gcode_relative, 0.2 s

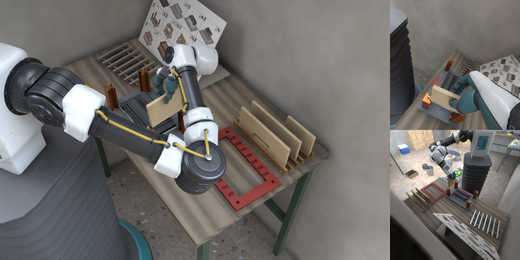R 335 -255 232, -20 12 -97, 49 87 1, 8, tips 14 36 125, 23 59 126, 6 59 125, -10 43 56, -22 42 50. Base. Camera -413 -680 1071, 60 26 -76, 40 -92 0

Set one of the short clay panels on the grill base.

G91 G1 X1.8 Y-0.2 Z-5.5 A0.4 B0.2 C-0.3 S0.0
